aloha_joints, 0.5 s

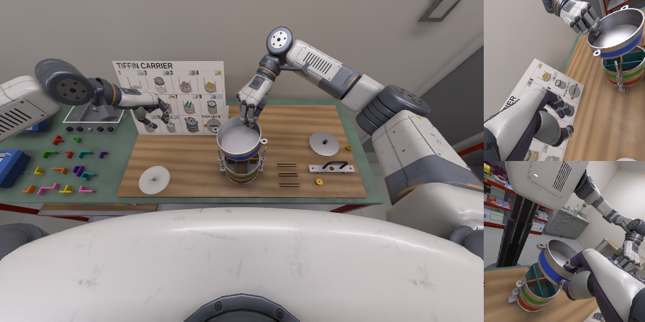R joints 73 23 -73 76 125 -97 -79, 462 -33 233, -28 8 -96, -70 66 26, 0, tips 14 42 123, 24 53 125, 6 55 125, -10 43 56, -22 42 51. L joints 67 79 -70 122 87 -53 -3, 466 271 234, 0 0 -100, -71 70 0, 21, tips 15 -29 124, 23 -64 125, 6 -65 125, -10 -40 66, -21 -39 59. Torso joints 807. Base. Head 0 63. Camera 113 0 648, 45 0 -89, 0 -100 0
[1.163, 1.375, -1.215, 2.121, 1.516, -0.924, -0.057, 0.22, 0.015, -0.029, 0.124, 0.023, -0.064, 0.125, 0.006, -0.065, 0.125, -0.010, -0.040, 0.066, -0.021, -0.039, 0.059, 1.267, 0.394, -1.274, 1.318, 2.178, -1.690, -1.380, 0.00, 0.014, 0.042, 0.123, 0.024, 0.053, 0.125, 0.006, 0.055, 0.125, -0.010, 0.043, 0.056, -0.022, 0.042, 0.051, 0.807, 0.000, 0.000, 0.000, 0.001, 1.101]

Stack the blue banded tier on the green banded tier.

[1.163, 1.376, -1.215, 2.123, 1.515, -0.924, -0.055, 0.21, 0.015, -0.029, 0.124, 0.023, -0.064, 0.125, 0.006, -0.066, 0.125, -0.010, -0.040, 0.065, -0.021, -0.039, 0.059, 1.259, 0.236, -1.269, 1.114, 2.193, -1.910, -1.655, 0.00, 0.023, 0.088, 0.091, 0.017, 0.028, 0.111, 0.004, 0.028, 0.105, -0.010, 0.043, 0.056, -0.022, 0.042, 0.051, 0.807, 0.000, 0.000, 0.000, 0.002, 1.100]
